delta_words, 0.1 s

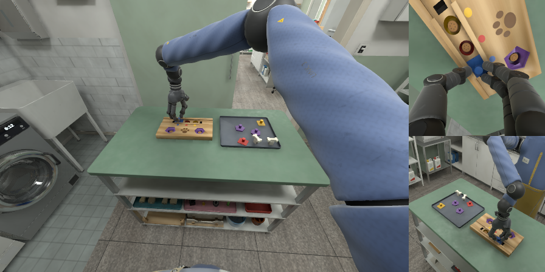R -159 494 731, -3 100 -3, -61 -4 -79, 20, tips 0 -22 177, 15 21 179, -15 21 178. Base. Camera 556, 0 67 74, 100 0 0

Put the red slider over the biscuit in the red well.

R right 5 up 24 near 3 ccw 3 open 1t500500500i500500500m500501500
